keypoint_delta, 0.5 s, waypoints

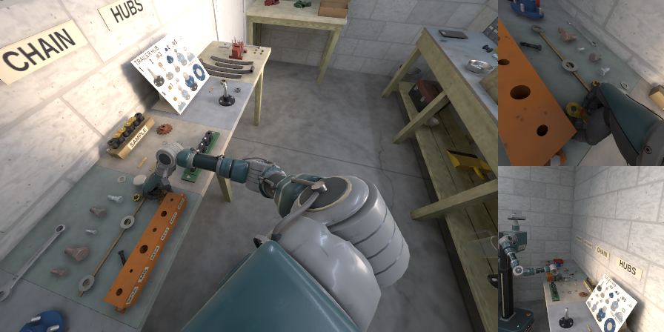R -355 641 264, 5 98 -21, -97 0 -22, 13, tips 17 28 106, 17 67 108, 6 43 75, -10 40 66, -22 39 59. Base. Camera 637, 0 84 55, 100 0 0

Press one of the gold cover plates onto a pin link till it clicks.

R500500499496500500504500502t500501499i501494498m500500497r500500497l501500497 B500500500
